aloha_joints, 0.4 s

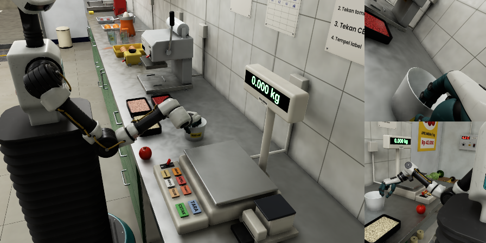R joints 28 2 92 44 -78 -44, 586 -108 75, 22 26 -94, 60 72 35, 11, tips 15 33 124, 24 58 126, 6 60 126, -10 40 66, -21 39 60. Torso joints 390. Camera 154 -1272 819, 28 82 -49, 95 -32 0
[0.486, 0.042, 1.599, 0.762, -1.354, -0.764, 0.12, 0.015, 0.033, 0.124, 0.024, 0.058, 0.126, 0.006, 0.060, 0.126, -0.010, 0.040, 0.066, -0.021, 0.039, 0.060, 0.390]

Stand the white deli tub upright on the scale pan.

[0.486, 0.042, 1.600, 0.762, -1.354, -0.764, 0.00, 0.015, 0.039, 0.124, 0.024, 0.051, 0.125, 0.006, 0.051, 0.126, -0.010, 0.040, 0.066, -0.021, 0.039, 0.060, 0.390]
